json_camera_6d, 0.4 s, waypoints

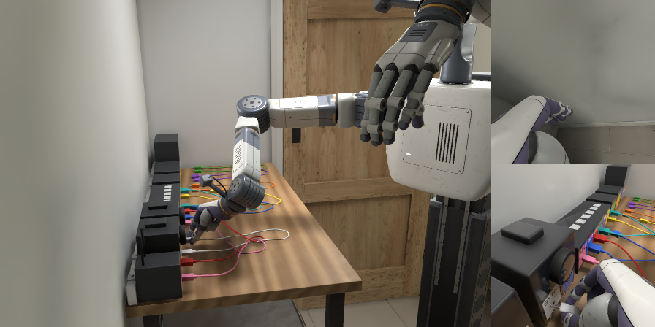R -145 200 1115, -53 85 6, -31 -26 91, 1, tips 14 35 124, 17 57 126, 6 45 63, -10 43 56, -22 42 51. L 203 -50 556, 2 96 29, 77 -20 61, 96, tips 15 12 123, 21 -106 124, 4 -106 125, -13 -107 122, -28 -104 102. Base. Camera 551, -2 -96 -29
{"right": {"position": [-0.145, 0.200, 1.115], "rotation": [-0.788, -0.464, -0.404, -0.311, -0.265, 0.913], "gripper": 0.001, "thumb": [0.014, 0.035, 0.124], "index": [0.017, 0.057, 0.126], "middle": [0.006, 0.045, 0.063], "ring": [-0.010, 0.043, 0.056], "little": [-0.022, 0.042, 0.051]}, "left": {"position": [0.203, -0.050, 0.556], "rotation": [-0.640, -0.208, 0.740, 0.768, -0.203, 0.607], "gripper": 0.096, "thumb": [0.015, 0.012, 0.123], "index": [0.021, -0.106, 0.124], "middle": [0.004, -0.106, 0.125], "ring": [-0.013, -0.107, 0.122], "little": [-0.028, -0.104, 0.102]}, "base": [0.000, 0.000, 0.000]}

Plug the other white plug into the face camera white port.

{"right": {"position": [-0.139, 0.200, 1.113], "rotation": [-0.787, -0.467, -0.404, -0.311, -0.264, 0.913], "gripper": 0.000, "thumb": [0.020, 0.049, 0.120], "index": [0.019, 0.041, 0.120], "middle": [0.006, 0.045, 0.063], "ring": [-0.010, 0.044, 0.055], "little": [-0.022, 0.042, 0.051]}, "left": {"position": [0.202, -0.050, 0.556], "rotation": [-0.640, -0.208, 0.740, 0.768, -0.204, 0.607], "gripper": 0.096, "thumb": [0.015, 0.012, 0.123], "index": [0.021, -0.106, 0.124], "middle": [0.004, -0.106, 0.125], "ring": [-0.013, -0.107, 0.122], "little": [-0.028, -0.104, 0.102]}, "base": [0.000, 0.000, 0.000]}
